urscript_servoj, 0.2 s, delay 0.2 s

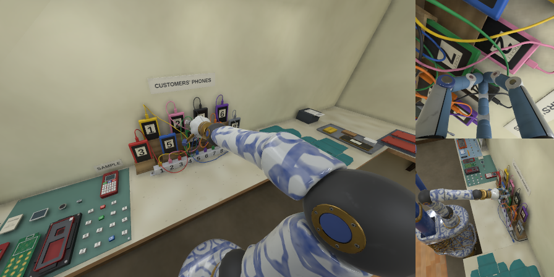R joints -38 -17 -44 124 7 -3 -18, 568 -79 201, 95 -2 -31, 31 -2 95, 2, tips 0 -12 142, 7 1 145, -8 1 145. Torso joints 294. Base. Head -26 35. Camera 18 112 516, 74 -36 -57, -44 -90 0
servoj([-0.6576, -0.3014, -0.7641, 2.1699, 0.1149, -0.0535, -0.3180])
rq_move(251)
set_thumb([0.000, -0.012, 0.142])
set_index([0.007, 0.001, 0.145])
set_middle([-0.008, 0.001, 0.145])
set_torso([0.294])
set_base([0.000, 0.000, 0.0000])
set_head([-0.4558, 0.6072])

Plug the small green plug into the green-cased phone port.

servoj([-0.6934, -0.2962, -0.7993, 2.1889, 0.1074, -0.0798, -0.3147])
rq_move(255)
set_thumb([0.000, -0.018, 0.144])
set_index([0.001, 0.001, 0.142])
set_middle([-0.001, 0.000, 0.143])
set_base([0.000, 0.000, -0.0002])
